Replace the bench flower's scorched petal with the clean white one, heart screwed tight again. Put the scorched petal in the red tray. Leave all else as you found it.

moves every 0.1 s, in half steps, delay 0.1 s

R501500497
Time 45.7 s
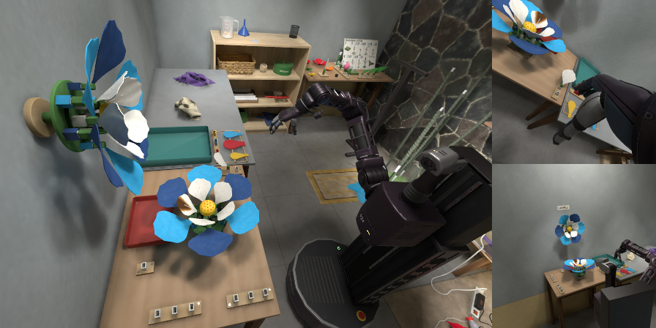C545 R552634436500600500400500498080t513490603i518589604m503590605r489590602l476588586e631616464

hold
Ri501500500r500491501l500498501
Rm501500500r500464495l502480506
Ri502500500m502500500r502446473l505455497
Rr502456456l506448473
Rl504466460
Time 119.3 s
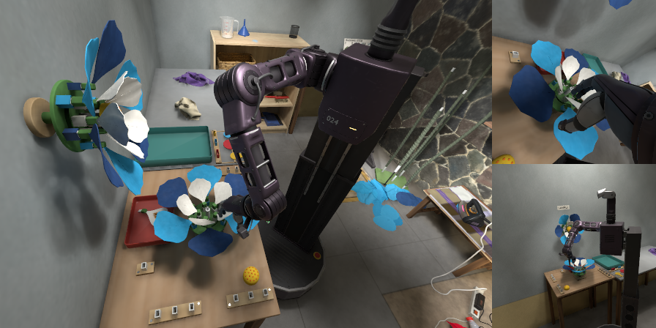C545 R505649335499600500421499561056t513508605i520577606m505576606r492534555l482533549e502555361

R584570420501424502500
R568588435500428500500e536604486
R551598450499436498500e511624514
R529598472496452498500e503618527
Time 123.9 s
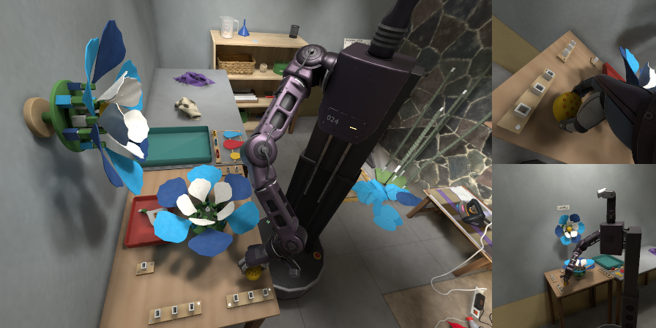C545 R524686317500600499400500491046t513510605i521569605m505569605r492536547l482535543e518599363

Rt502525495i498486498m500488498r500501499
R501500502t502519497i498490499m500491498
Rt501515498i499492499m500493499
Rt501513499i499493500m500494499
R497486499500498500500t501514499i499492500
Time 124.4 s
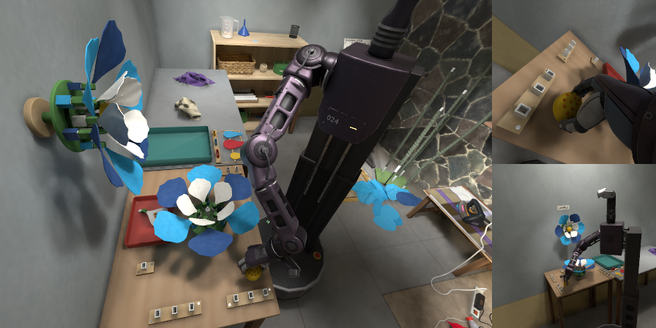C545 R524686317500600499400500491048t513509604i520570605m505569605r492536546l482536542e518600363

R488462496500496500500t501521497i499489499m500491498r499500501l500499501e475458487
R477432494499492498500t502532493i498484498m500486497
R469410496501490497500t504541487i498478496m500481495
R461394502501490497500e435404506
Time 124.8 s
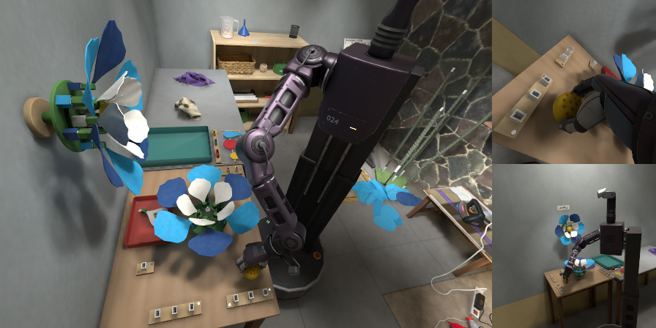C545 R520677316501600499401501487047t513509605i520569605m505569605r491536547l481535543e510589362

R453386511502490499500t503539488i498479496e437390509
R447390525500492500500t503535490i498480497m500483496e441384519
R442398542501496502500t502529493i498484498m500486497r500500499l501500499e450374525
R436414563t502522496i498488498m501490498
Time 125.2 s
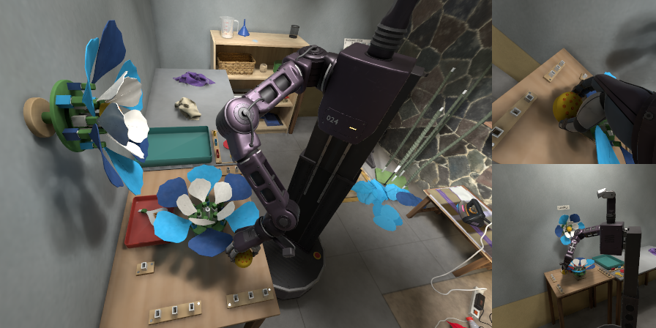C545 R512658318502600499402502482046t513510605i521569605m505569605r491536547l481535543e500572364

R431440582504504502500t501516498i498490499m501492499
R431468596504506502500t501513498i498492499m501494499e446452575
R429490605503508505500t500511499i499493500m500495499e453472575
R438508604502508503500t501514498i499492499m500494498e454500584
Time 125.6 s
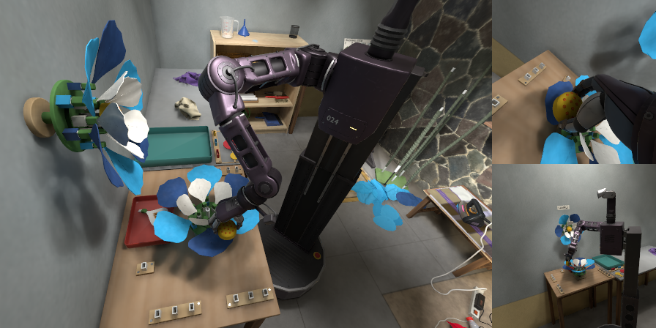C545 R498645333501600500402501483048t513509605i520570605m505569606r491536547l482535542e490556375

R448522600501508502500t501523497i499488499m500490498r500500501l500500501
R455534593501506502500t503535491i498482497m500484496
R462538581501506502500t503541487i498478496m500481495
R473544562
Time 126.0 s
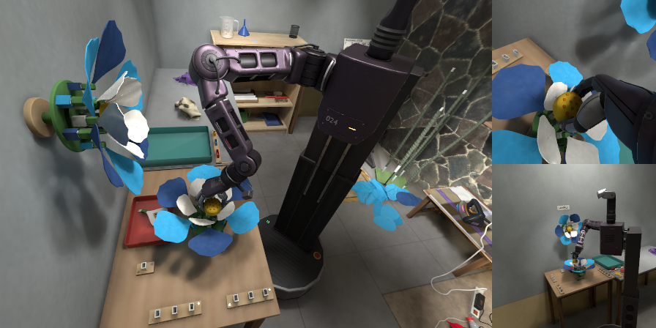C545 R486649353499600500401499488047t513509604i520569605m505569605r491536547l482535543e481557392

R484548541500502500500t503538488i498479496m500482495r500500499e490542540
R492550522t503534490i498481497m500484496e494554532
R498544508t502528494i498484498m500487498l500500499e497550525
R499532503500500500500t502521497i498488499m501491499e501540513
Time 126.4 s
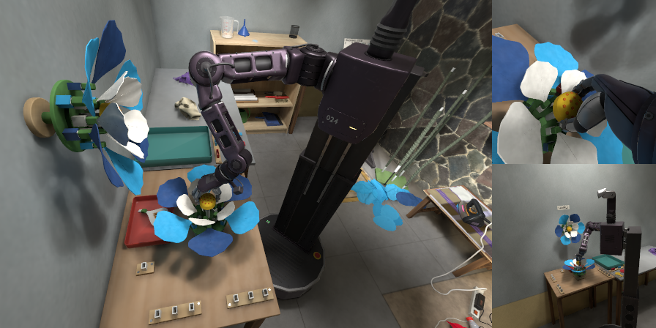C545 R482660363499600501401500489046t513510604i521569605m505569605r491536547l481535543e479567401

R502514499t501515498i498491499m501493499
Rt501512499i498492499m501494499
Rt501511499i498493499m500495499
Rt502517498i499491499m500493498l501500501
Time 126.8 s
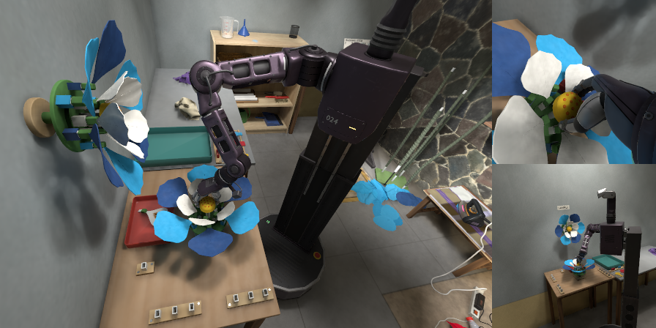C545 R482663363500600501401500489048t513509605i520570605m505569606r491536547l481535542e479570402

Rt502527495i499486499m500488498r500500501
Rt503539488i498480496m500482495
R500504500t504541487i498478496m500481495
R500510500499500498500t504539488
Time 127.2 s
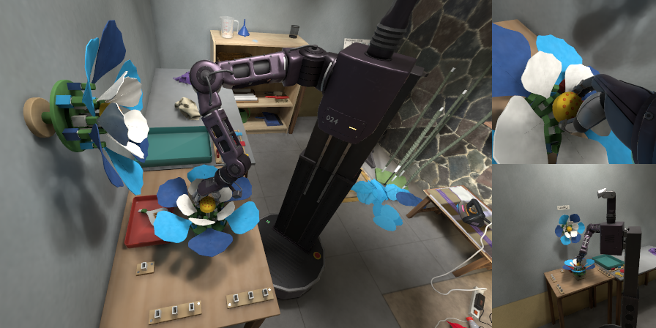C545 R482663363500600501401500489047t513510604i520569605m505569605r491536547l482535543e479570402

R500512500t503536489i498480496m500483495r500500499
R500508500t502530493i498483498m500486497l500500499
R499502498t502523496i498487499m500490498
R502500496t501517498i498490499m501493499
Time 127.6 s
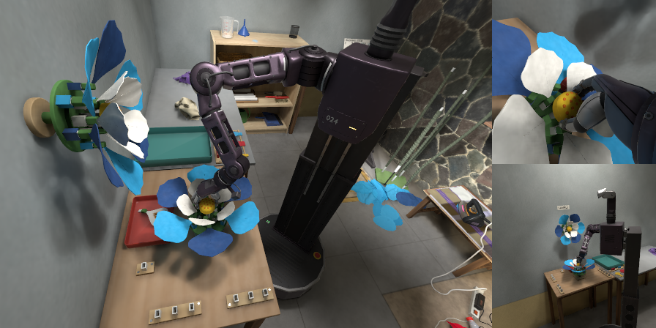C545 R481665363501600500401501489046t513510605i521569605m505569605r491536547l482535543e479571402

R505500497t501513498i498492499m501495499
R507502500t501511499i498493499m501496499
R507500503t501514498m500495499
R503500505t502522497i499488499m500490498r500500501l500500501
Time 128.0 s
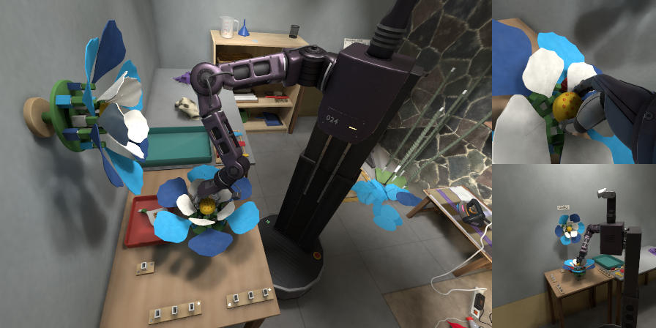C545 R482665363500600500401500490048t513509604i520570605m505569605r491536547l482535542e479571402

R499500503t503533492i498482497m500484496
R500502500t504540488i498478496m500481495
R501502497
R502504496t503538488i498479496m500482495r500500499
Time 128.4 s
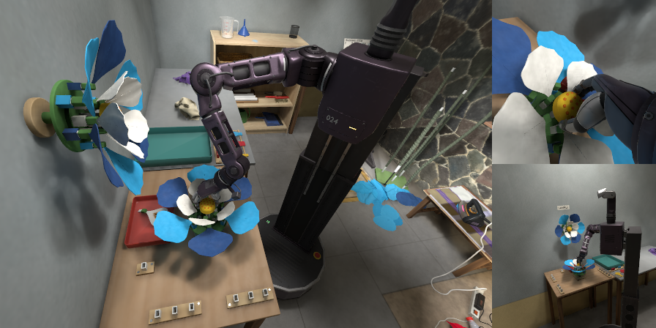C545 R482665363501600500401501489046t513510604i520569605m505568605r491536548l481535543e479571402

Rt503534490i498481497m500484496
R502502499498500501500t502529493i498484498m500488497r500501499l501501499
Rt502522496i498488499m501491498
R502500499t501517498i499491499m501494499
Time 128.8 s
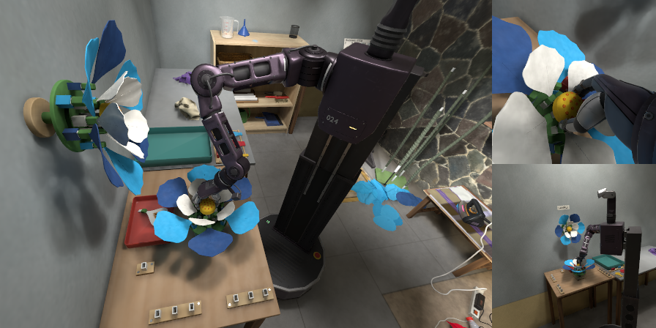C545 R482666363500600500401500489046t513510604i520569605m505568605r492536547l481535543e479572402

Rt501514498i499492499m501495499
R502500499500504500500t501512499i499493500m501496500
R502500499500518500500t501515498i499492499m501494499
R503498501500538500500t502523496i499488498m501491498r500499501l500499501
R503500501500570500500t504534491i498482497m500485496
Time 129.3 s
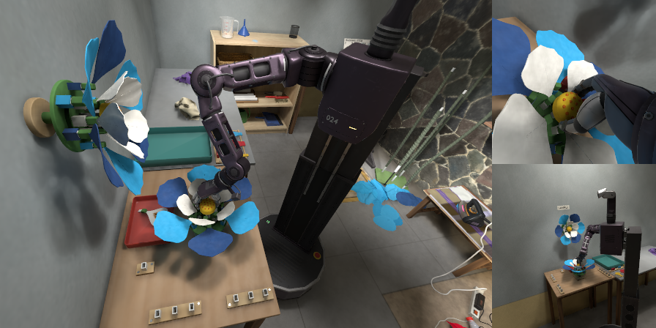C545 R482666363500600499400500497048t512509604i520569605m505569605r492537547l482536542e480573400

R502500499500596500500t504538489i498480497m500483496e516514454
R502498499502612499500i498481497e519500440
R502498499502616499500t504535491i498482497m500485497r500501499e520494439
R500500500500618500500t505531493i497484498m500487498l500501499e520498449
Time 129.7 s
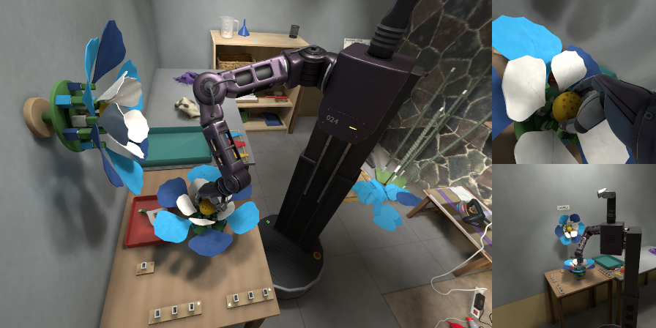C545 R482666363500600500413500550046t512509604i521569605m506568605r492536548l482535543e482575393

R500500500500616500500t505524495i498487498m500490498e516502466
R500498500500618500500t505519498i498491499m500493499e512508478
R499500498500616500500t504514498i498493499m500495499e509512487
R499500498500616500500t503512499i498494500m500497500e504510500
